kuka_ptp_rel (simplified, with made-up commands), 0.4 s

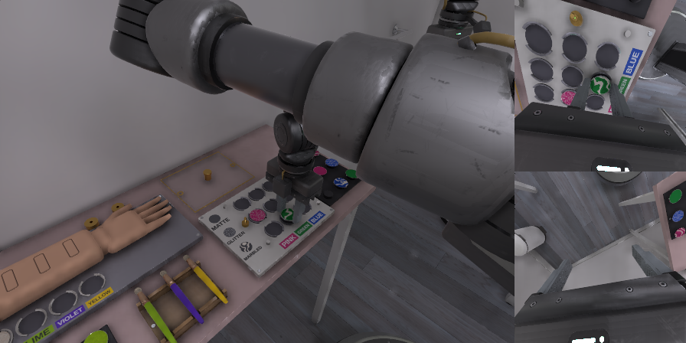R joints 120 36 -117 109 -75 20 159, 506 -279 229, 0 0 -100, 0 100 0, 110. L joints 96 29 -121 126 -64 -12 -70, 396 214 34, 0 0 -100, -96 -30 0, 36. Torso joints 720. Base. Camera 21 497 521, 69 -37 -63, -45 -89 2

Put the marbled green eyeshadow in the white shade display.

R: PTP_REL {A1 -0.04, A2 -0.08, A3 -0.02, A4 -0.13, A5 0.00, A6 0.03, A7 -0.05}
L: PTP_REL {A1 -0.80, A2 -0.01, A3 -0.17, A4 -0.68, A5 0.27, A6 -0.56, A7 -0.66}
L: GRIP(32.5)
